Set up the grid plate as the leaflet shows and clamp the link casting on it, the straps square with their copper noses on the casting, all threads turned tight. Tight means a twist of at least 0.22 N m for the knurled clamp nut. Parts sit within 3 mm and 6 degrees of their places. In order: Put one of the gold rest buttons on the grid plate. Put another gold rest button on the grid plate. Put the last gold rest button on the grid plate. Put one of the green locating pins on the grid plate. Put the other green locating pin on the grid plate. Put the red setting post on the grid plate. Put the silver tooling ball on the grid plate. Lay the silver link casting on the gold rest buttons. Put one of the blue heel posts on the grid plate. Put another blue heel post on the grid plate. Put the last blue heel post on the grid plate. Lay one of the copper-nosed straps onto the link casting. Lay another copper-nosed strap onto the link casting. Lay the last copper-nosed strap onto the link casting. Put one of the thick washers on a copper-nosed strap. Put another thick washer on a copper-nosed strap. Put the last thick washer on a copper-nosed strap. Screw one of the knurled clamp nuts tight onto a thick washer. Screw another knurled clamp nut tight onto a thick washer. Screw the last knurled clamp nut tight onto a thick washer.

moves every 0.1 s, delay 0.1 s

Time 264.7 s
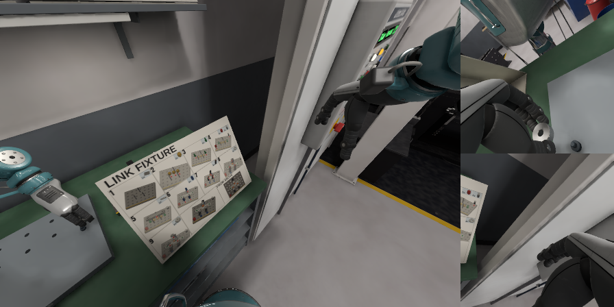C544 R555550315500600500504500600096t515488623i521606624m504606625e614542280 L385620302500600500406500533021t515472624i524437626m506436625e366548248

L504496517500481500500
L504495517500481500500
L504496517501481500500
L504496517501481500500
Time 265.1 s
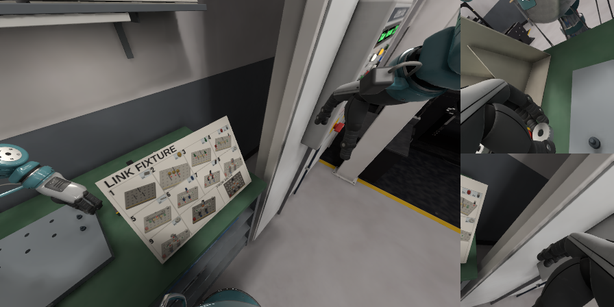C544 R555550315500600500504500600096t515488623i521606624m504606625e614542280 L387618310500600500400500502021t515472624i524437626m506436625e366548248

L504495517500481500500
L504495517500481500500
L504496518501481500500
L503496517501481500500
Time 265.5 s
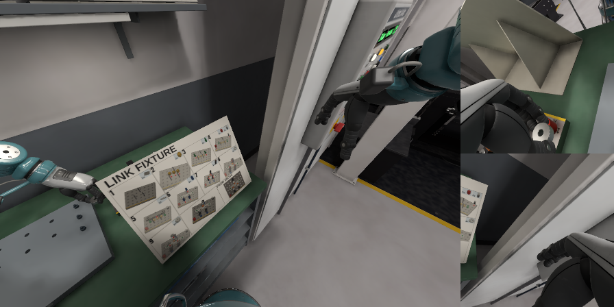C544 R555550315500600500504500600096t515488623i521606624m504606625e614542280 L388616316500600500402500478021t515472624i524437626m506436625e366548248

L504495517500481499500
L504495517500481499500
L504496517500481500500
L504496517501481500500
